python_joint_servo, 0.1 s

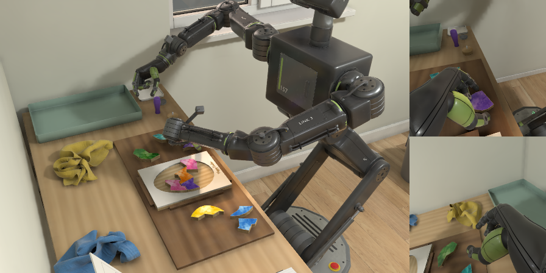R joints 84 105 -95 121 75 -20 77, 440 -395 169, 44 65 -61, 83 -56 0, 23, tips 15 20 124, 15 74 126, 6 43 74, -10 40 66, -21 39 60. L joints 69 -11 -85 52 115 -70 -31, 350 -212 28, -54 5 -84, 7 100 1, 33, tips 15 -14 125, 15 -80 125, 6 -44 73, -10 -40 63, -22 -40 58. Torso joints 347. Base. Camera 1010 867 953, -45 -68 -58, -84 55 0
right.servo_j([1.471, 1.827, -1.655, 2.109, 1.309, -0.351, 1.343])
right.gripper.move(0.023)
right.move_thumb(0.015, 0.020, 0.124)
right.move_index(0.015, 0.074, 0.126)
right.move_middle(0.006, 0.043, 0.074)
right.move_ring(-0.010, 0.040, 0.066)
right.move_little(-0.021, 0.039, 0.060)
left.servo_j([1.212, -0.200, -1.479, 0.904, 2.007, -1.214, -0.533])
left.gripper.move(0.033)
left.move_thumb(0.015, -0.014, 0.125)
left.move_index(0.015, -0.080, 0.125)
left.move_middle(0.006, -0.044, 0.073)
left.move_ring(-0.010, -0.040, 0.063)
left.move_little(-0.022, -0.040, 0.058)
torso.move(0.347)
base.move(0.000, 0.000, 0.000)

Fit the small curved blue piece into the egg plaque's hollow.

right.gripper.move(0.024)
right.move_middle(0.006, 0.044, 0.074)
right.move_little(-0.022, 0.039, 0.060)
left.gripper.move(0.034)
left.move_thumb(0.015, -0.013, 0.125)
left.move_index(0.015, -0.079, 0.125)
left.move_middle(0.006, -0.044, 0.074)
left.move_ring(-0.010, -0.040, 0.065)
left.move_little(-0.021, -0.040, 0.059)
